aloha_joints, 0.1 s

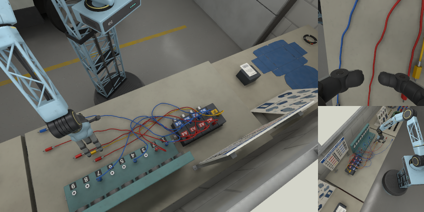R joints 79 59 31 95 -42 53 4, 381 -560 101, -22 12 -97, 84 -48 -25, 22, tips 0 -23 158, 30 125 157, 0 22 160, -30 125 157. Torso joints 723. Base. Camera 796 -588 907, -19 40 -89, 84 54 6
[1.375, 1.030, 0.536, 1.652, -0.742, 0.932, 0.062, 0.14, 0.000, -0.023, 0.158, 0.030, 0.125, 0.157, 0.000, 0.022, 0.160, -0.030, 0.125, 0.157, 0.723, 0.000, 0.000, 0.000]

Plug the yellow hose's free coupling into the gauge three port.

[1.370, 1.047, 0.527, 1.649, -0.751, 0.922, 0.069, 0.15, 0.000, -0.023, 0.158, 0.030, 0.125, 0.157, 0.000, 0.022, 0.160, -0.030, 0.125, 0.157, 0.723, 0.000, 0.000, 0.000]
